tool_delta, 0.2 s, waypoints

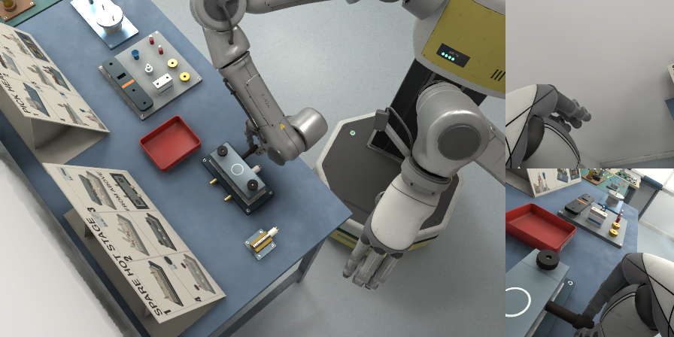R 40 1234 601, -13 98 -12, -64 1 77, 2, tips 16 37 134, 17 63 135, 7 47 69, -11 45 61. L 204 788 226, 0 100 0, 48 0 88, 104, tips 9 10 133, 25 -112 135, 7 -113 135, -11 -113 131. Camera 1280, 2 92 40, 100 -3 0

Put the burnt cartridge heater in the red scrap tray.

R480500491500500500498t501519494i503482493m500500499r500500499 L500500500500500500500
